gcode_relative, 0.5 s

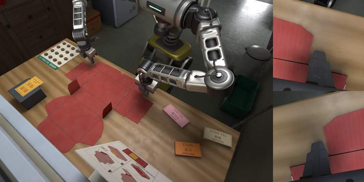R 382 -253 17, -14 -3 -99, -20 98 0, 0. L 298 159 16, -13 -3 -99, -20 98 0, 0. Base. Camera 687 496 699, -41 -45 -79, -74 67 1

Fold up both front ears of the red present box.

T1 G91 G1 X-2.0 Y10.0 Z2.3
T2 G91 G1 X1.9 Y-10.8 Z2.3 A0.2 B0.3 C0.1 S0.0
